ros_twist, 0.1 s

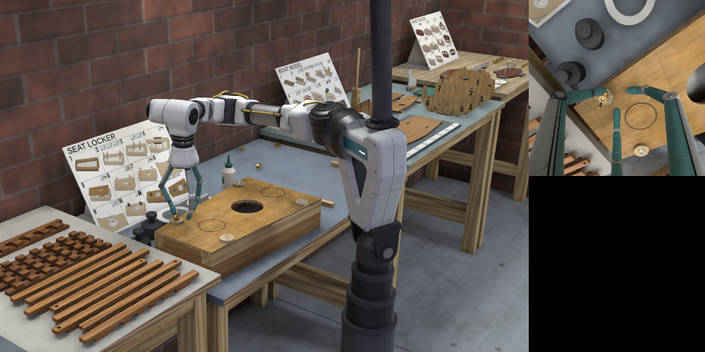R 464 -291 127, 0 0 -100, -86 51 0, 46, tips 0 -30 199, 25 14 199, -26 15 199. Base. Camera 995 1454 971, -38 -85 -37, -92 40 1

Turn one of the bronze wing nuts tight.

twist: {linear: {x: -0.008, y: 0.019, z: 0.010}, angular: {x: 0.00, y: -0.01, z: -0.61}}
gripper: {position: 0.031}
thumb: {thumb_x: 0.000, thumb_y: 0.000, thumb_z: 0.000}
index: {index_x: 0.000, index_y: 0.000, index_z: 0.000}
middle: {middle_x: 0.000, middle_y: 0.000, middle_z: 0.000}
cmd_vel: {linear: {x: 0.000, y: 0.000}, angular: {z: 0.00}}
